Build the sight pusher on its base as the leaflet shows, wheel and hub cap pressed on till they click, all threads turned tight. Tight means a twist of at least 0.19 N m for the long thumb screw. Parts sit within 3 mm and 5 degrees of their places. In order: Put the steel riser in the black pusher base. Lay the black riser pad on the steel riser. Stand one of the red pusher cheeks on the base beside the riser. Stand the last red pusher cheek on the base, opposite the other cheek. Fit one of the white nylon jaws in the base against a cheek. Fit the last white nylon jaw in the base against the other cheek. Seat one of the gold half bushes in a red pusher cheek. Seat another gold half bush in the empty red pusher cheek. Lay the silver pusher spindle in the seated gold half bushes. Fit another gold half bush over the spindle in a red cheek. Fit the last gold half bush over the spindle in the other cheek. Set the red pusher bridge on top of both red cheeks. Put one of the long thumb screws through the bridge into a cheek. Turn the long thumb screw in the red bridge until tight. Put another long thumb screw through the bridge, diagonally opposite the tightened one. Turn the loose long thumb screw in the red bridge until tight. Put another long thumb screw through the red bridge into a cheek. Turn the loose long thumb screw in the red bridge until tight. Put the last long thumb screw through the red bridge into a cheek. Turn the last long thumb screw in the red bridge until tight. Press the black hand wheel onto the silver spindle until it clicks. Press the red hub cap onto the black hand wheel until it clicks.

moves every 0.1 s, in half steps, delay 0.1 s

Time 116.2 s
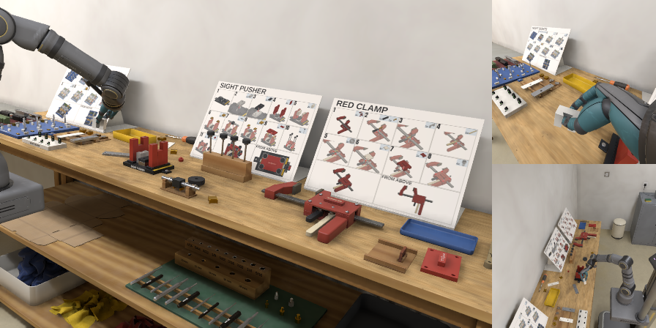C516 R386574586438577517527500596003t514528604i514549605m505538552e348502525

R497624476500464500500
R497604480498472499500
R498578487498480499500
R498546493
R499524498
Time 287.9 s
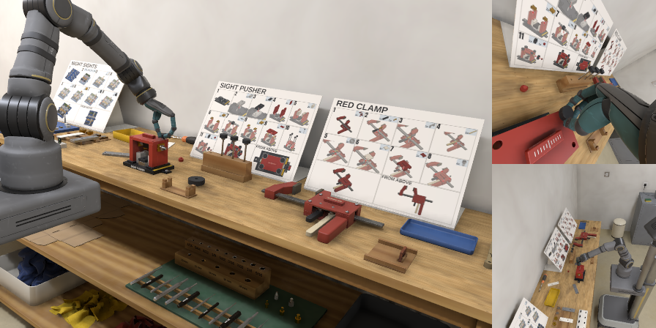C516 R439575576500600499600500491009t510528603i516554605m504545601e382490515

Ri501481493m500499501
Rt505527487i503483494m500497498
hold
Rt504520492i499487496m500498499
Rt504506498i499495499m500501501
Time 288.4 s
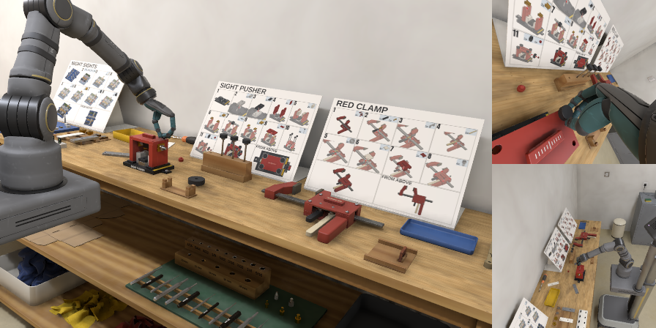C516 R439575576500600499599500489006t508529603i519554605m504543600e382490515

Rt504498501i498500500m500502502
Rt504498500i499501499m500503501
Rt504498500i499502499m500504501
Rt503498500i499502500m500505501
Rt503494500i500505500m500511502
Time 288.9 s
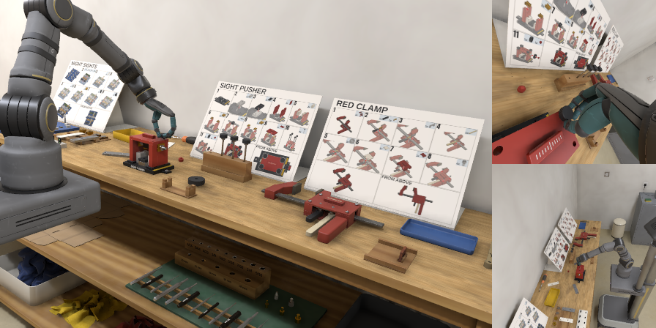C516 R439575576500600499599500489013t509525603i517556605m504544601e382490516

Rt503492501i501507500m501517504
Rt502494501i502505500m501520505
Rt501497501i502501500m502513503
Ri502498500m501503501
Rm500498500
